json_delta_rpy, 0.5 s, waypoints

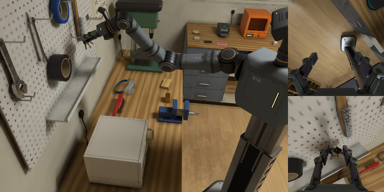R 547 -711 641, 47 -73 -50, -88 -33 -33, 42. L 402 336 512, 0 0 -100, 0 -100 0, 106. Camera 1007 326 1146, -48 -62 -62, -79 61 1

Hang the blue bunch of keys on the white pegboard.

{"right": {"position": {"x": 15.2, "y": -14.1, "z": -7.0}, "rotation": {"roll": -11.4, "pitch": -7.3, "yaw": 1.0}, "grip": 0.31}, "left": {"position": {"x": 0.1, "y": 0.1, "z": -0.1}, "rotation": {"roll": 0.0, "pitch": -0.1, "yaw": 0.0}}}
